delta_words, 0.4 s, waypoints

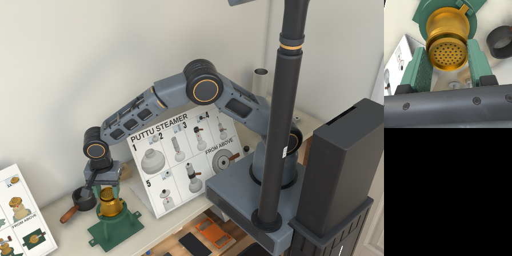R -280 859 833, 1 100 -1, -100 1 6, 47. Base. Camera 1040, -1 60 80, 100 2 0

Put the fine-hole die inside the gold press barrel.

R right 1 down 9 tipaway 0 close 10 B500500499
